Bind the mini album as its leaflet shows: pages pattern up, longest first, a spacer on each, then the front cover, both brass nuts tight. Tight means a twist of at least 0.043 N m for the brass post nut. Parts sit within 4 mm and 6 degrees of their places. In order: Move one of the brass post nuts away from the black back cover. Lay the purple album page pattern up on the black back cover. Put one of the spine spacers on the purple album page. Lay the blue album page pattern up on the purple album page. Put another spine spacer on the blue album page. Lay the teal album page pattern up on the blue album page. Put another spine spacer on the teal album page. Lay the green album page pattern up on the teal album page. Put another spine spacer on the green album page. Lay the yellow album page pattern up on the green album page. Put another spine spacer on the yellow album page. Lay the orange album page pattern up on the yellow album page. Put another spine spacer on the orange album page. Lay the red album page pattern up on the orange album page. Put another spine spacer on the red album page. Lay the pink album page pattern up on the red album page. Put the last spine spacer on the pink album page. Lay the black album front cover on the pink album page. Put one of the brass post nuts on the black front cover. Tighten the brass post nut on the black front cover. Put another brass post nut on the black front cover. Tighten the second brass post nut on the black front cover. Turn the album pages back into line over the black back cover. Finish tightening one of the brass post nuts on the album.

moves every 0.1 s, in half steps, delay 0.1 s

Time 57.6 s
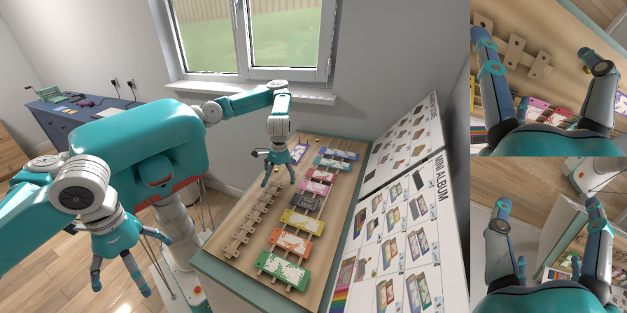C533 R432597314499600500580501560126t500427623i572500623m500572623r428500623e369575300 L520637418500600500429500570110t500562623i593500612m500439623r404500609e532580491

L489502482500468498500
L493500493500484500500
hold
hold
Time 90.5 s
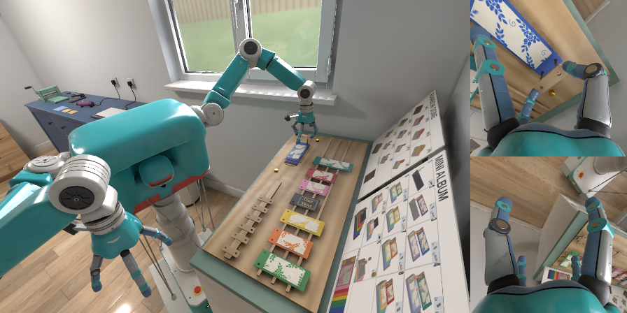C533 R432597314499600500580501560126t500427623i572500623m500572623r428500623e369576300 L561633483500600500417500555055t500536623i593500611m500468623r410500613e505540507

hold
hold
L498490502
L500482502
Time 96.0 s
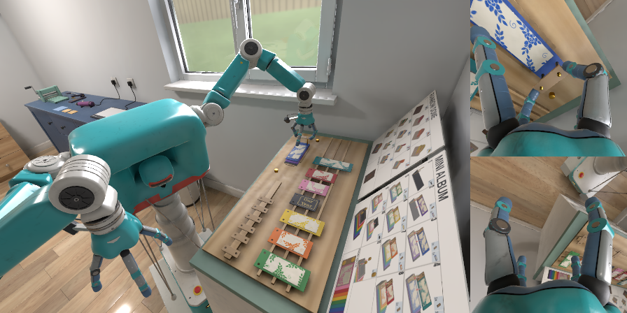C533 R432597314499600500580501560126t500427623i572500623m500572623r428500623e369576300 L561634483500600500416500554055t500536623i593500611m500468623r410500613e506540507

L500514502
L500526502502500502500
L498532502
L498532500
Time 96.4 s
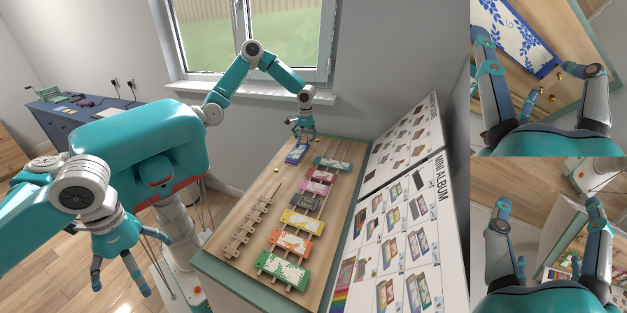C533 R432597314499600500580501560126t500427623i572500623m500572623r428500623e369576300 L561638483500600500416500554055t500536623i593500611m500468623r410500613e507542507

L498526500
L500514502
hold
hold
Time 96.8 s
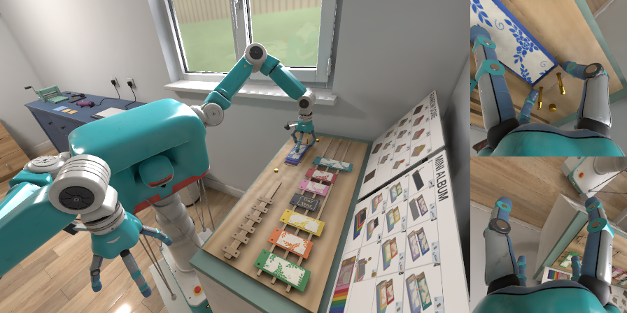C533 R432597314499600500580501560126t500427623i572500623m500572623r428500623e369576300 L561644483499600501416499554055t500536623i593500611m500468623r410500613e510545507

hold
Lt500499500m500502500
Lt500501500m500501500
Lt500502500m500498500
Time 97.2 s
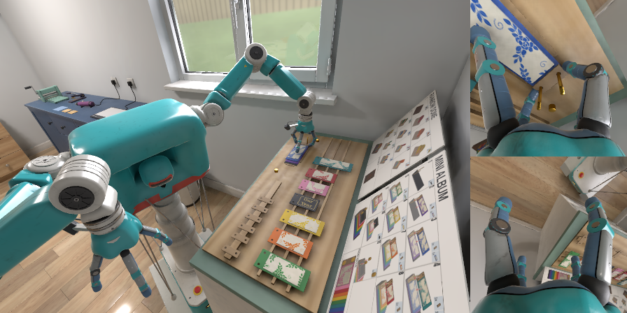C533 R432597314499600500580501560126t500427623i572500623m500572623r428500623e369576300 L561644483500600501416499554055t500536623i593500611m500468623r410500613e510545507

Lt500503500m500497500
Lt500504500m500496500
Lt500502500m500494500r499500499
Li502500498r496500497
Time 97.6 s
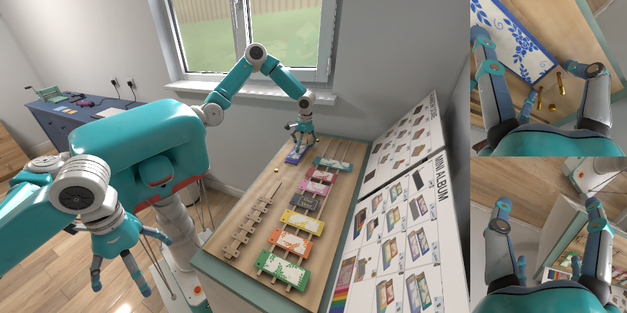C533 R432597314499600500580501560126t500427623i572500623m500572623r428500623e369576300 L561644483500600501416499554061t500540623i593500611m500465623r410500613e510545507

Lm500496500
Li503500498
Lr497500498
hold
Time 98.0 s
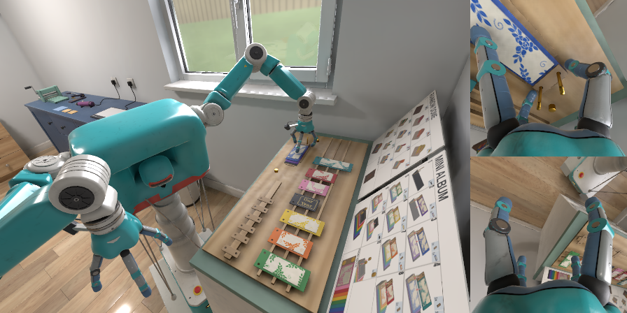C533 R432597314499600500580501560126t500427623i572500623m500572623r428500623e369576300 L561644483500600501416499554067t500540623i593500611m500460623r407500610e510545507

hold
L498488500t500508500i501500499m500491500
L498474500t500517500m500483500
L500452500t500520500m500480500
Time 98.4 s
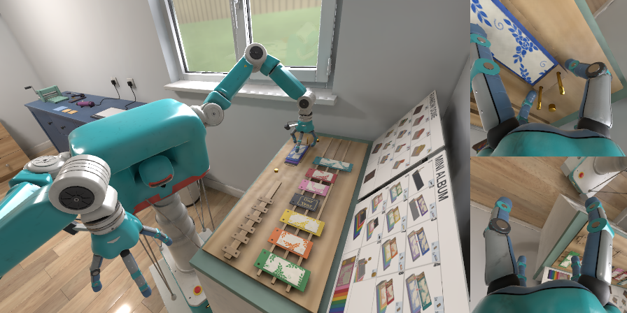C533 R432597314499600500580501560126t500427623i572500623m500572623r428500623e369576300 L561643483499600501416499554070t500542623i596500609m500458623r404500609e509544507

L500436500498500498500
L501442494498502498500t500506500
L504456484500508500500
L514476462500520502500
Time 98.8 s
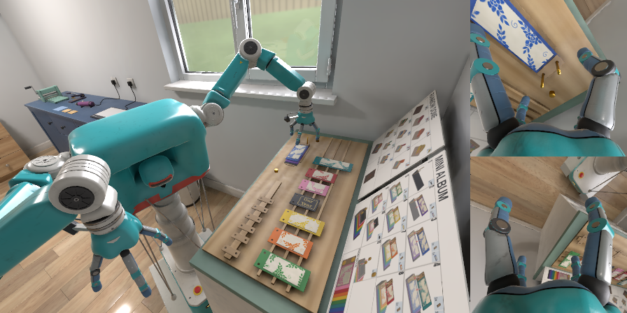C533 R432597314499600500580501560126t500427623i572500623m500572623r428500623e369576300 L561632482501600500416501554109t500561623i596500609m500439623r404500609e505539507

L520490438500534502500
L525498419500546500500
L528502407500552500500
L531512402500556500500
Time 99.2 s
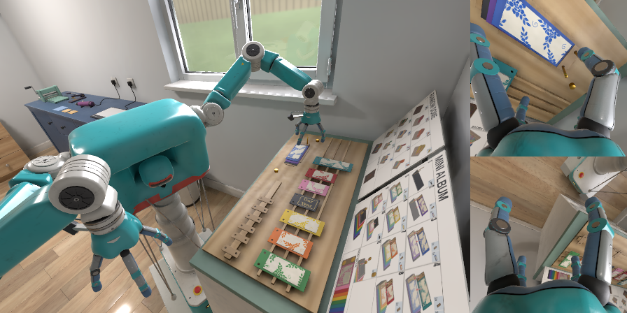C533 R432597314499600500580501560126t500427623i572500623m500572623r428500623e369576300 L565629470500600500431500572110t500562623i596500609m500439623r404500609e510544506

L531524406500554500500
L525532417498548500500
L521532432498542500500
L513524453500530500500
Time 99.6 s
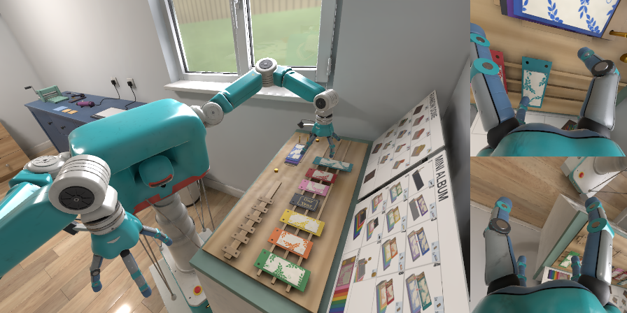C533 R432597314499600500580501560126t500427623i572500623m500572623r428500623e369576300 L571634450500600500464500593110t500562623i596500609m500439623r404500609e523562501

L507514471500518500500
L502506488
hold
hold
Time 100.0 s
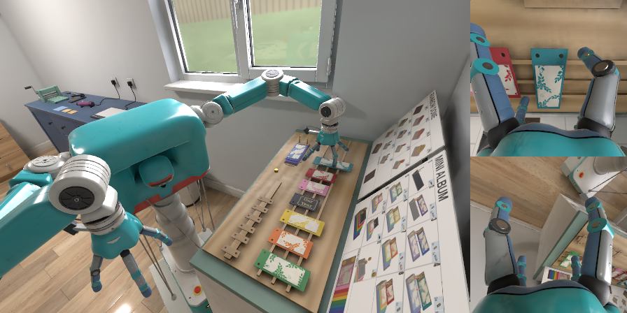C533 R432597314499600500580501560126t500427623i572500623m500572623r428500623e369576300 L573638443500600500479500598110t500562623i596500609m500439623r404500609e527570497

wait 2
Lt500501500i499500501m500499500
Lt500503501i494500505m500496500r506500505
Lt500507500i485500510m500493500r514500510
Lt500509500i480500513m500491500r520500513
Lt500507500i483500510m500493500r518500510
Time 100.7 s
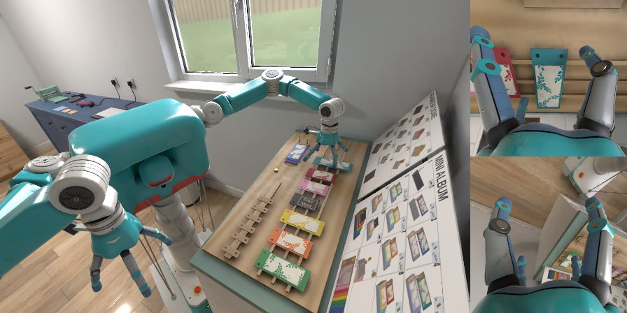C533 R432597314499600500580501560126t500427623i572500623m500572623r428500623e369576300 L573638443500600500479500598117t500565624i590500613m500435623r409500613e527570497

Lt500504500m500496500
hold
hold
hold
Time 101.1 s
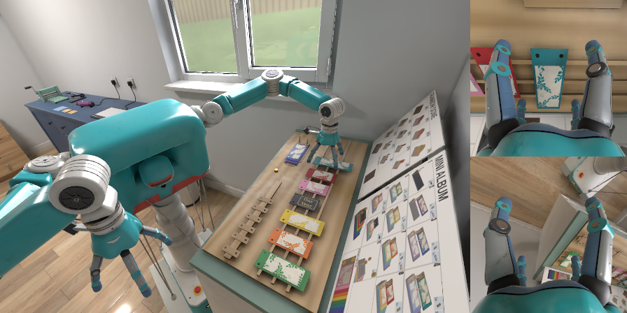C533 R432597314499600500580501560126t500427623i572500623m500572623r428500623e369576300 L573638443500600500478500598126t500573623i574500623m500427623r427500623e527570497

L500504502500502500500t500491500i491500500m500508500r509500500
L500512502t500488500i487500500m500512500r512500500
L500520502498502500500t500490500m500511500r511500500
L499520504t500492499i491500499m500509499r509500499
L497518504498502500500t500494500i496500500m500504500r504500500
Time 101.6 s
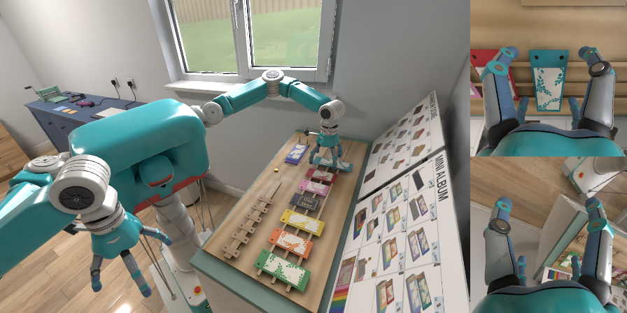C533 R432597314499600500580501560126t500427623i572500623m500572623r428500623e369576300 L573640443500600499480501598110t500562624i562500624m500438624r438500624e527571497

L498512502t500498500i499500500m500500499r501500500
Lt500501501i493500501m500507501r507500501
L500500500t500502500i498500500m500502500r501500500
Lt500500499i497500500m500503500r503500500
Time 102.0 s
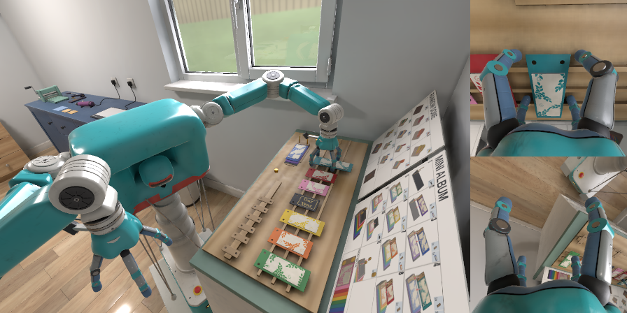C533 R432597314499600500580501560126t500427623i572500623m500572623r428500623e369576300 L573644443500600499481501598101t500558624i557500623m500443623r443500624e528572498

Lt500495500i493500500m500507500r506500500
Lt500498500i498500500m500502500r502500500
Lt500497500i499500500m500502500r501500500
Lt500490500i496500500m500504500r504500500
